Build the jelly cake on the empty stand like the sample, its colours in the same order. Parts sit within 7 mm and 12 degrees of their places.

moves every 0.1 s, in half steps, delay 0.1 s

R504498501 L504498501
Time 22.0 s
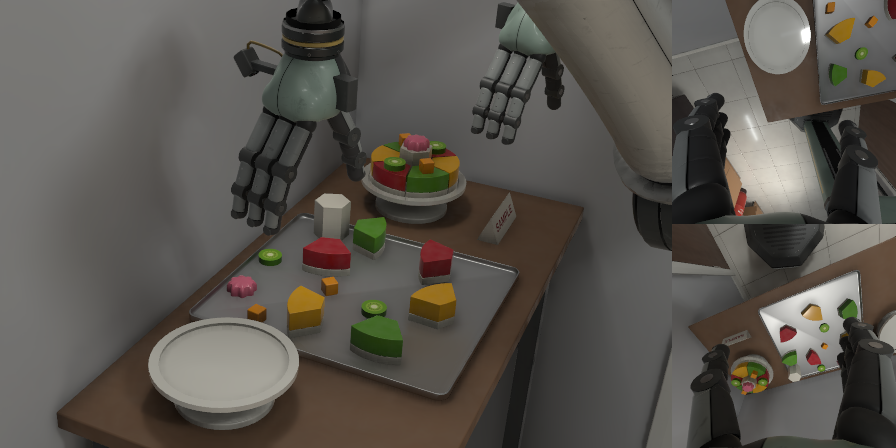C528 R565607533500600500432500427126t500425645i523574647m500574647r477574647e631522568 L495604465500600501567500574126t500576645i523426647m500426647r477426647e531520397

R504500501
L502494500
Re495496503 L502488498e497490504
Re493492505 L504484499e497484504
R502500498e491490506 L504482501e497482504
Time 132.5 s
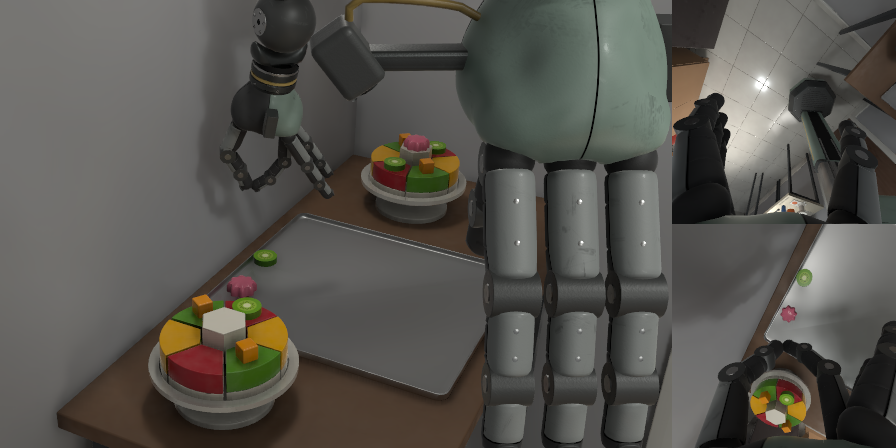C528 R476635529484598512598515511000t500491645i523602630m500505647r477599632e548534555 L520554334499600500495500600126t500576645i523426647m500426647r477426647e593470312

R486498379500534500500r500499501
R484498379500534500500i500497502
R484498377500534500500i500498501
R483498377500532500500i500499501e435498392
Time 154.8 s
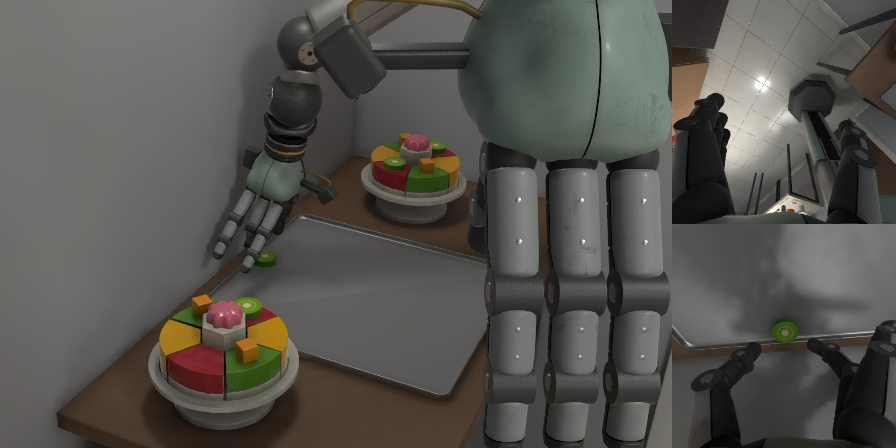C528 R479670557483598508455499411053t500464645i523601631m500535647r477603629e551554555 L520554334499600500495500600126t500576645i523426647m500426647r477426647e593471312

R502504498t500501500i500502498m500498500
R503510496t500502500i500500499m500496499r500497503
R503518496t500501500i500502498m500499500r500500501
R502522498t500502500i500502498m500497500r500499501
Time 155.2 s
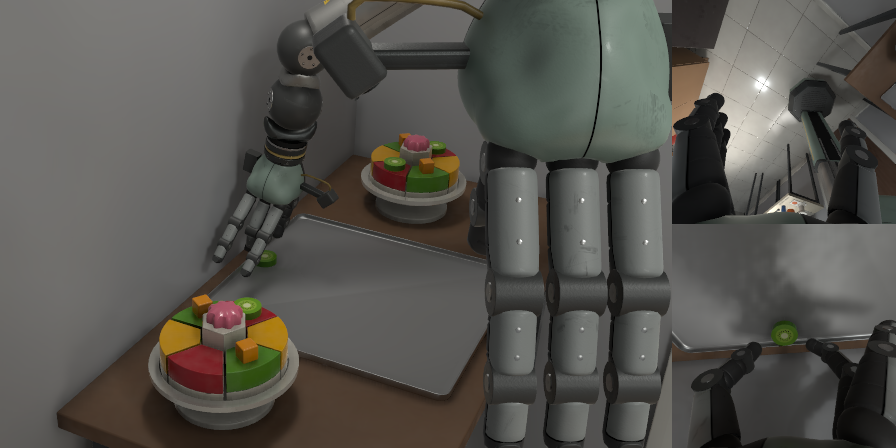C528 R479672556483598508455499411050t500465645i523599632m500533646r477602630e551555554 L520554334499600500495500600126t500576645i523426647m500426647r477426647e593471312

R502520498t500501500i500503498m500500501r500501499
R502514498
Ri500504496m500501500
hold
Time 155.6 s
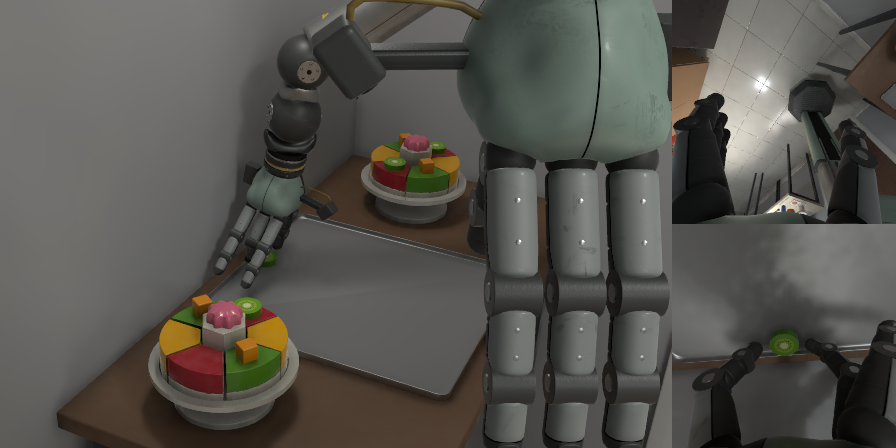C528 R479676556483598508455499411049t500465645i523600631m500532647r477601631e550558553 L520554334499600500495500600126t500576645i523426647m500426647r477426647e593471312

R502498500i500502498
hold
Rt500501500m500498500
R500500498t500505500m500495500
R500502498m500495500
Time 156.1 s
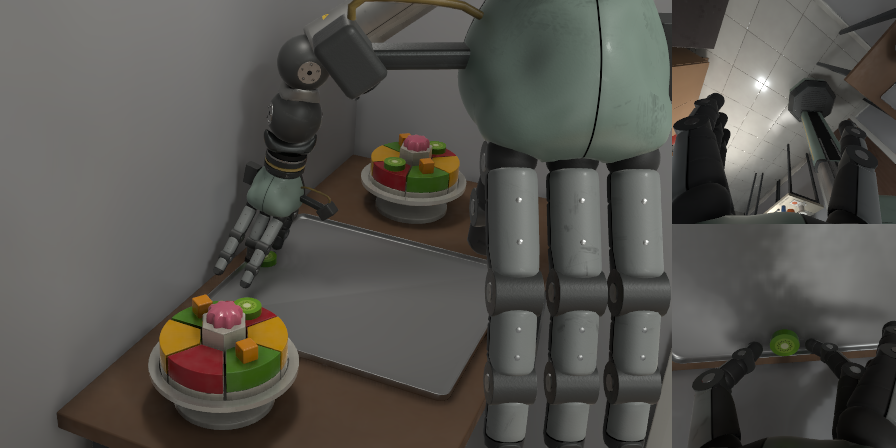C528 R479676556483598508455499411049t500466645i523603629m500533647r477601631e550558553 L520554334499600500495500600126t500576645i523426647m500426647r477426647e593471312

Rt500505500m500495500
Rt500505500m500495500
Rt500505500m500495500
Rt500505500m500495500
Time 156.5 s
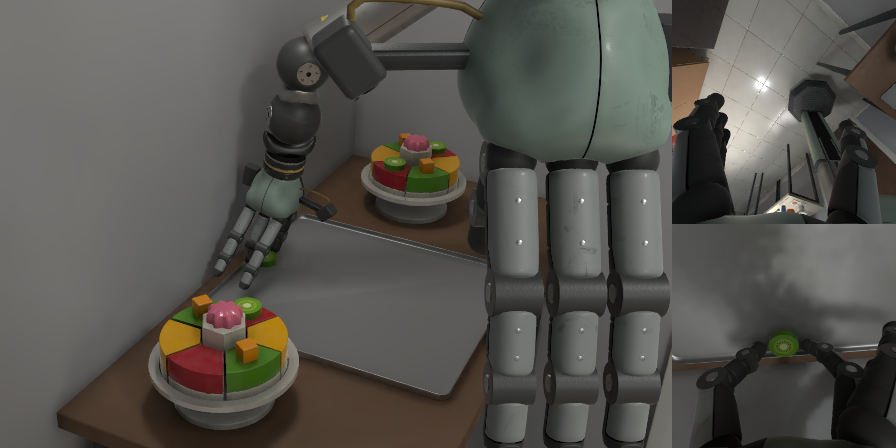C528 R479677556483598508455499411038t500471645i523603629m500527647r477601631e549558552 L520554334499600500495500600126t500576645i523426647m500426647r477426647e593471312

Rt500505500m500495500
Rt500501500m500498500
Rt500501500i500497502m500496499r500500499
R502498500i500495504r500499501
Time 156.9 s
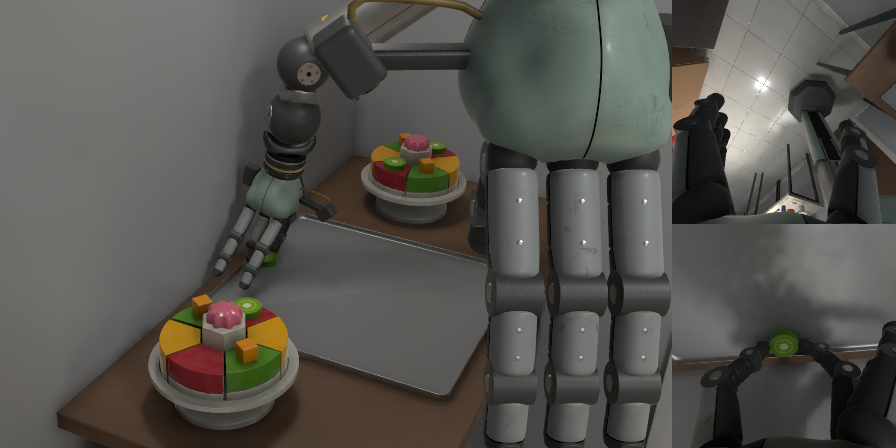C528 R479677556483598508455499411032t500474645i523603629m500524647r477601631e549558552 L520554334499600500495500600126t500576645i523426647m500426647r477426647e593471312

R502488500t500503499m500495498r500499501
R502472498
R500444500i500498502m500496499r500499500
R502418500i500497502r500499500e516452525
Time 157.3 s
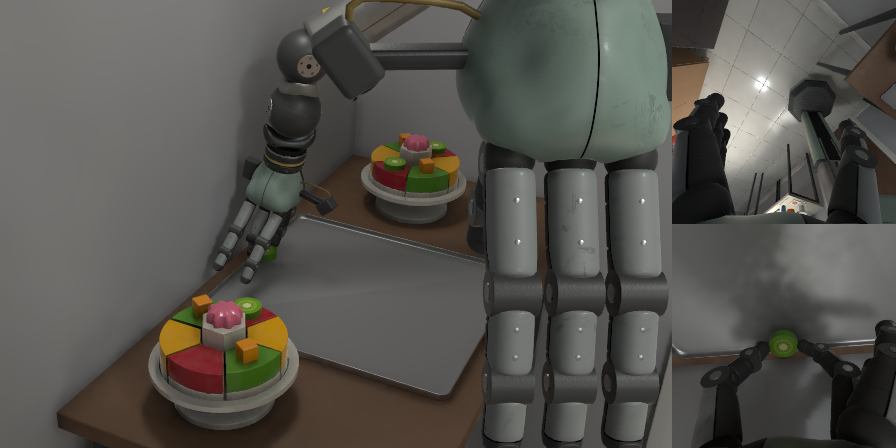C528 R479673556483598508455499411031t500474645i523598633m500523646r477599632e550557553 L520554334499600500495500600126t500576645i523426647m500426647r477426647e593471312

R502394498e517442528
R502382498i500498502r500498502
R499376494
R499384484500496500500
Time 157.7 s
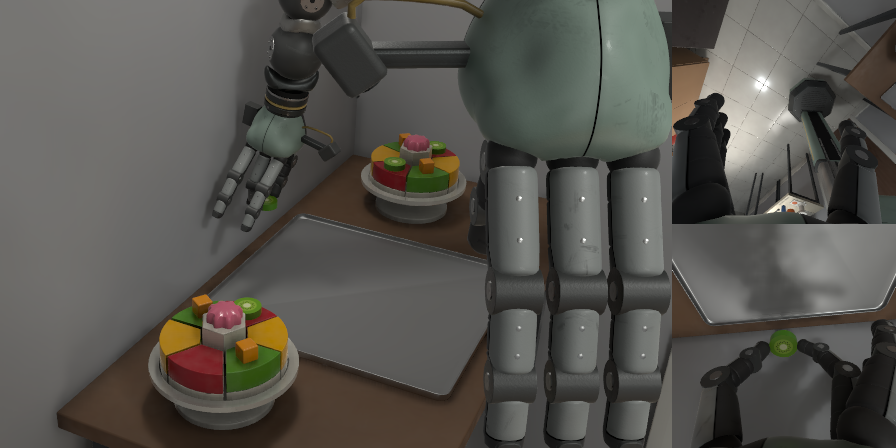C528 R479646556483598508455499411030t500474645i523596635m500523646r477597634e557543561 L520554334499600500495500600126t500576645i523426647m500426647r477426647e593470312

R493410450500484500500
R488444414498470498500r500501499
R484470389500458498500
R486490381500454498500e457496471
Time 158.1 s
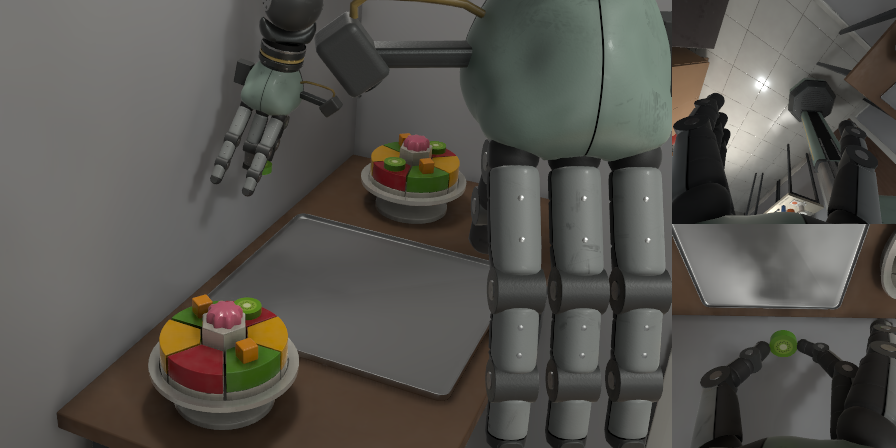C528 R477633543482598505470499405030t500475645i523595635m500522646r477596635e557539562 L520554335499600500495500600126t500576645i523426647m500426647r477426647e593470312

R484498377500450500500r500499501e451496466
R485498383500448500500e448496462
R486498381498446500500
R485498383498448500500r500502499
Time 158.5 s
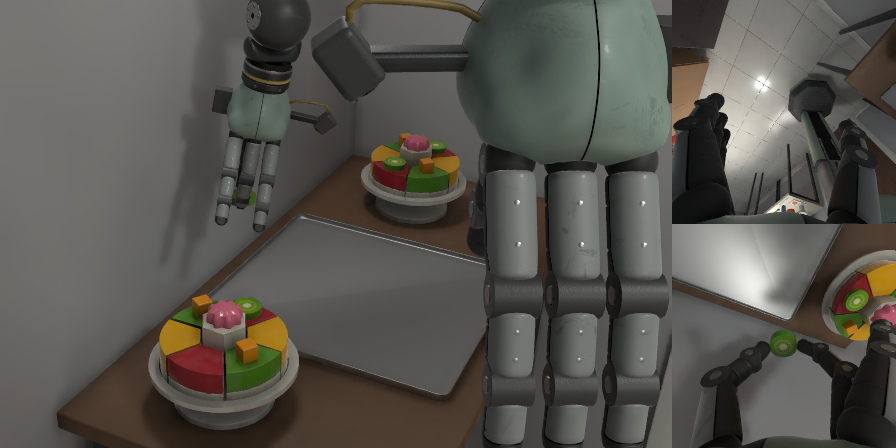C528 R474633517482598498508500400030t500475645i523595635m500522646r477596635e548538555 L520554334499600500495500600126t500576645i523426647m500426647r477426647e593471312

R486498381500446500500
R486498381500446500500
R486498381500448500500
R486502381498452500500
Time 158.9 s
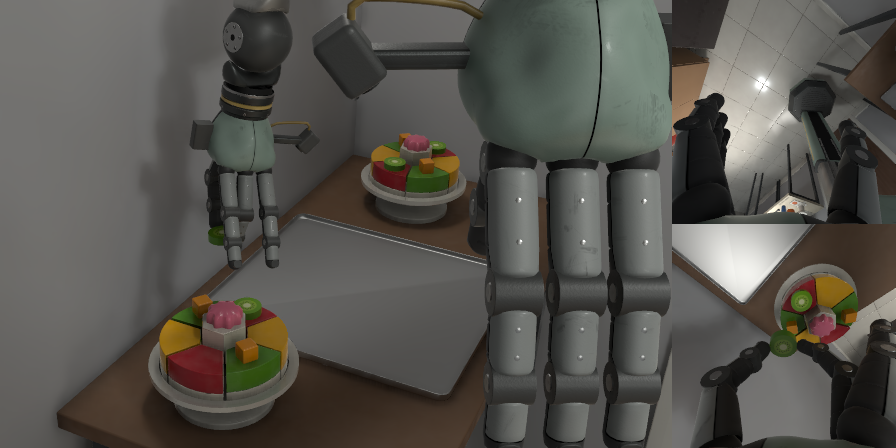C528 R470633488485598490551499414030t500475645i523595635m500522646r477597634e533538541 L520554334499600500495500600126t500576645i523426647m500426647r477426647e593471312

R485512385498456500500e448502421
R487526396500462500500
R491558427500474502500
R498586467500488500500
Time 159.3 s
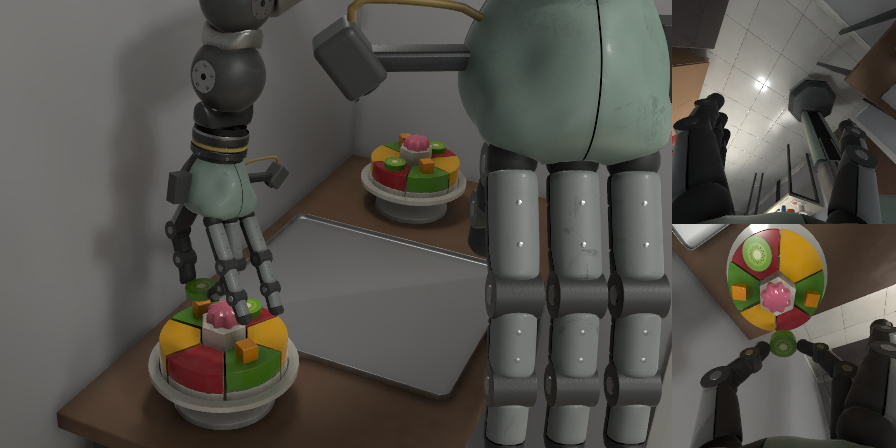C528 R467637466488598486572499430030t500475645i523595635m500522646r477597634e525539527 L520554334499600500495500600126t500576645i523426647m500426647r477426647e593471312

R502580490
R502556500
R503534505500500502500
R504520503
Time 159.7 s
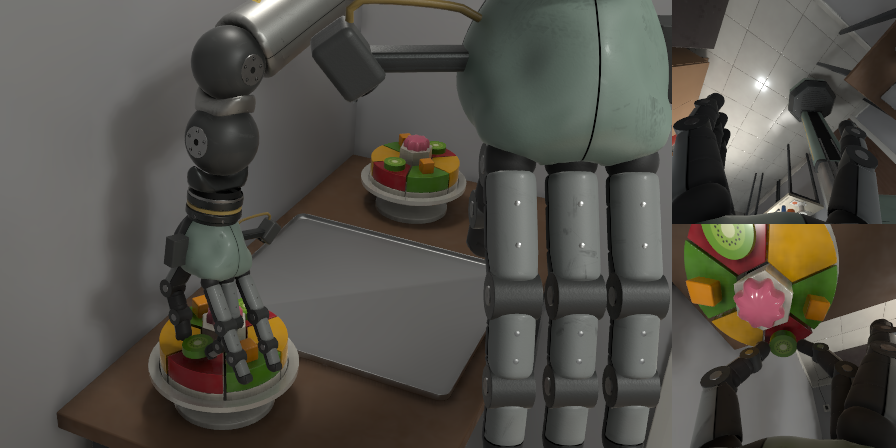C528 R467654464489598486574499433030t500475645i523595635m500522646r477597634e523549520 L520554334499600500495500600126t500576645i523426647m500426647r477426647e594471312

R502508502
hold
hold
hold
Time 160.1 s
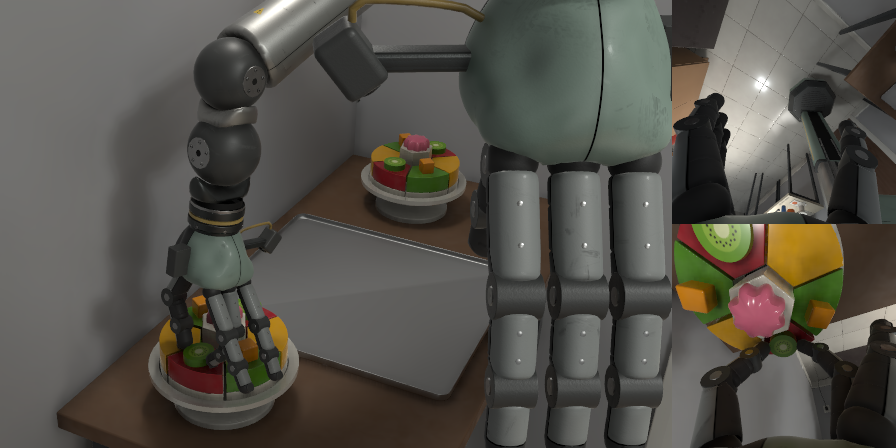C528 R467655464488598486574499433030t500475645i523595635m500522646r477597634e523550520 L520554334499600500495499600126t500576645i523426647m500426647r477426647e594471312

hold
hold
hold
R504498503
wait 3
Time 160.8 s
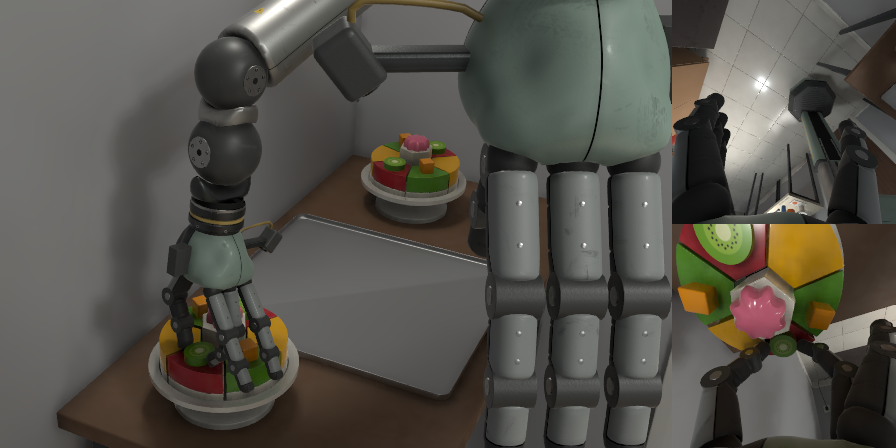C528 R467655465488598486574499433030t500475645i523595635m500522646r477597634e523550520 L520554334499600500495500600126t500576645i523426647m500426647r477426647e594471312

Rt500501500m500499500r500501499
R502500500t500501500m500499500r500501500
Rt500499500m500501500
Rt500499500r500501500
Rt500498500m500502500
R502496502t500498500r500499501
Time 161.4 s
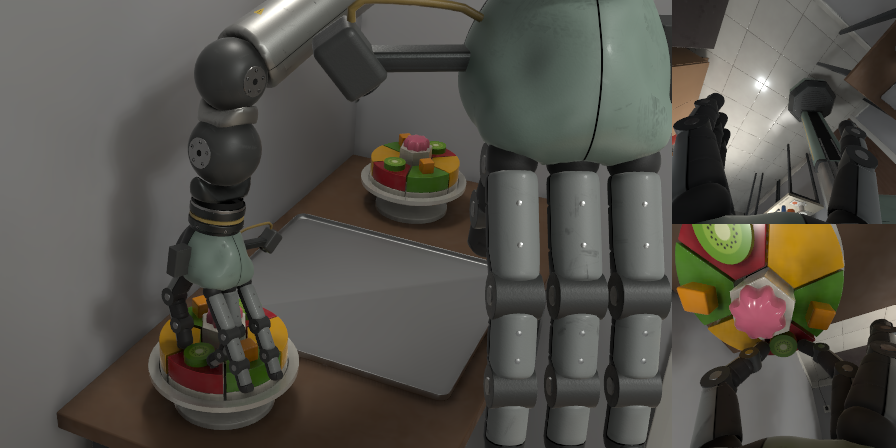C528 R467655464488598486574499433031t500474645i523595635m500523647r477597634e523550520 L520554334499600500495500600126t500576645i523426647m500426647r477426647e594471312

R502484502t500494500m500506500r500499500
R502470500t500491500i500504497m500509500r500503497
R504464501t500489500i500505496m500511500r500505496
R508462501t500488500i500505495m500512500r500505496
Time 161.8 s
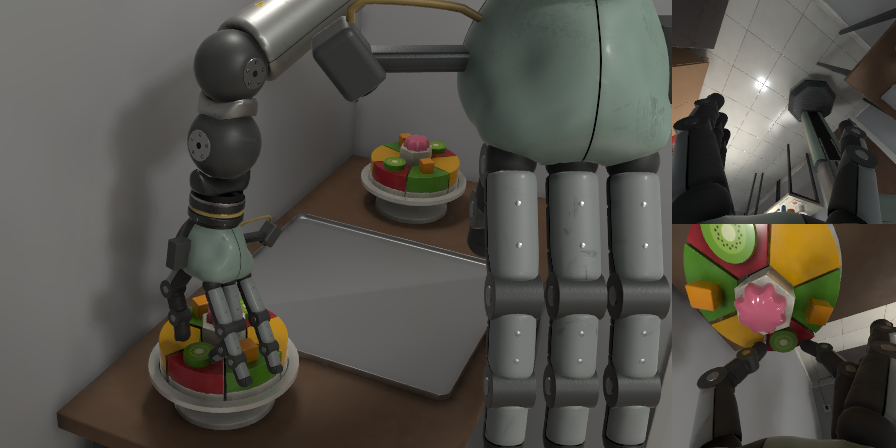C528 R467651464488598486574499433044t500468645i523598634m500530647r477595636e523548522 L520554334499600500495500600126t500576645i523426647m500426647r477426647e594471312

R520448504t500487500i500503497m500512500
R533430506t500487500i500504496m500512500r500504496e509460530
R561434511t500487500i500503498m500512500r500504497e518460544
R585444516t500487500m500512500
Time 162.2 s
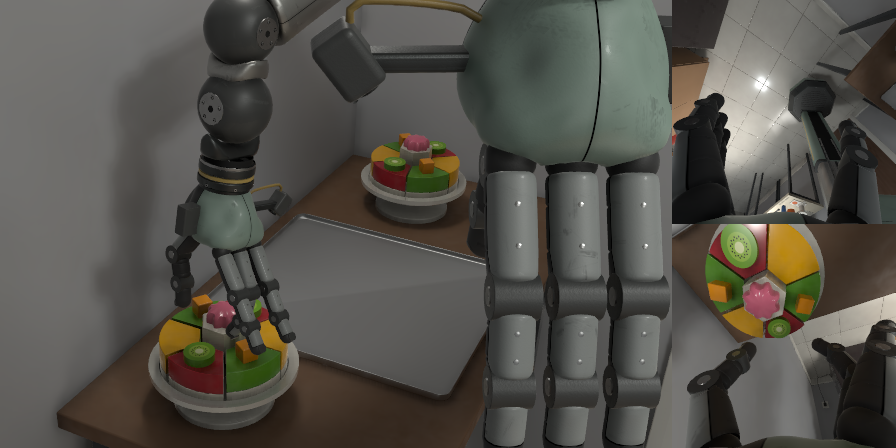C528 R470641465488598486574500433068t500456645i523598633m500542647r477599632e525542526 L520554334499600500495499600126t500576645i523426647m500426647r477426647e594471312

R590464517t500487500i500504496m500512500
R585480516t500487500m500512500
R565492510t500488500i500502498m500512500
R539498507t500487500m500512500
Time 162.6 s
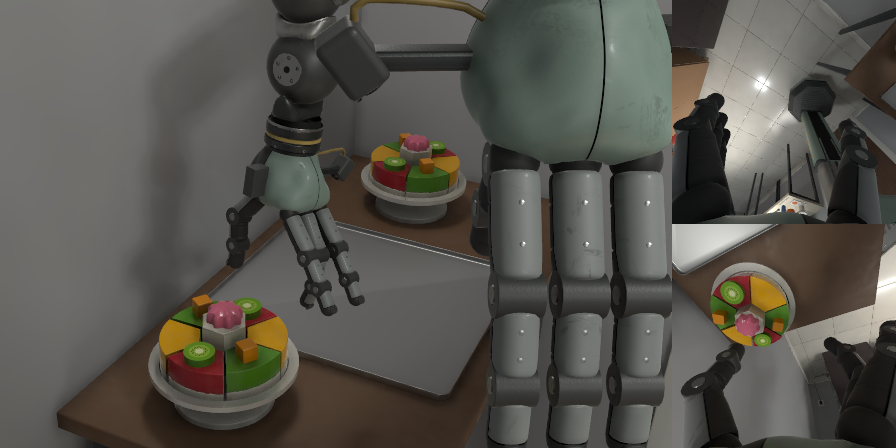C528 R490632469488598486574500433101t500440645i523602629m500559647r477602630e533538540 L520554334499600500495499600126t500576645i523426647m500426647r477426647e593471312

R520500504t500488500m500511500
Rt500493501m500510500
Rt500496500
Rt500496500m500502500
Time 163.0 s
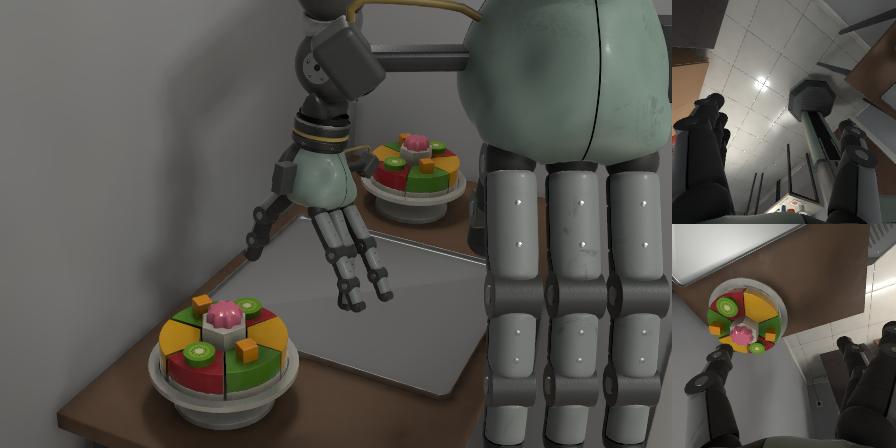C528 R494632469488598486574500433126t500428646i523603629m500572647r477602630e534538541 L520554334499600500495500600126t500576645i523426647m500426647r477426647e593471312

Rt500497499
hold
R502498500
hold
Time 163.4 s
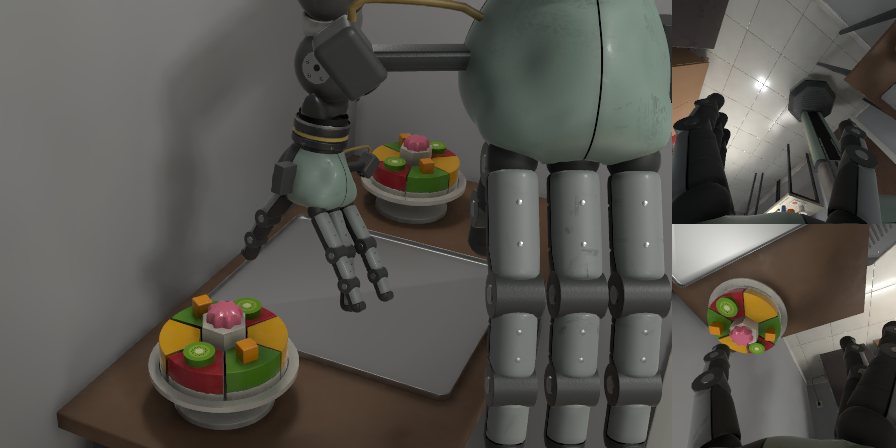C528 R494632469488598486574499433126t500425645i523603629m500574647r477602630e534538541 L520554334499600500495500600126t500576645i523426647m500426647r477426647e593471312

hold
hold
hold
hold
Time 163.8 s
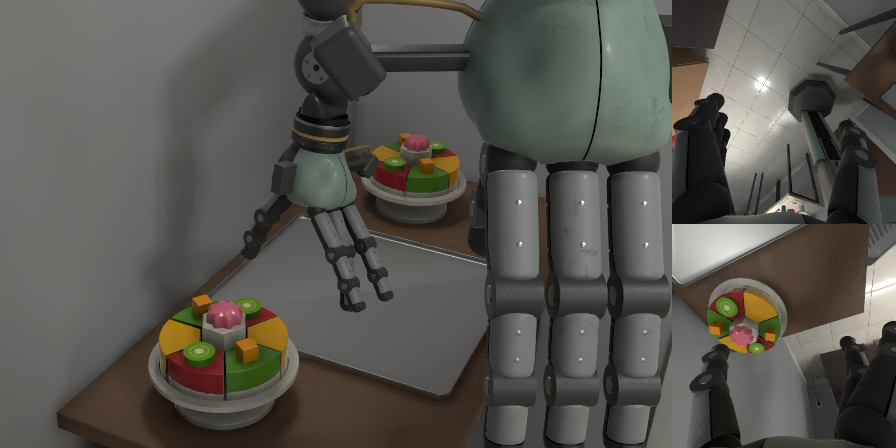C528 R494632469488598486574499433126t500424645i523603629m500574647r477602630e534538541 L520554334499600500495500600126t500576645i523426647m500426647r477426647e593471312

hold
hold
hold
hold
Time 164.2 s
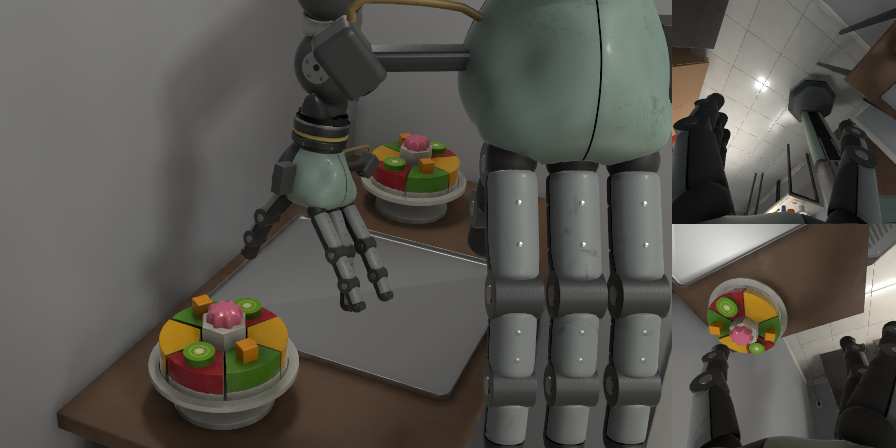C528 R494632469488598486574499433126t500424645i523603629m500574647r477602630e534538541 L520554334499600500495500600126t500576645i523426647m500426647r477426647e593471312

done
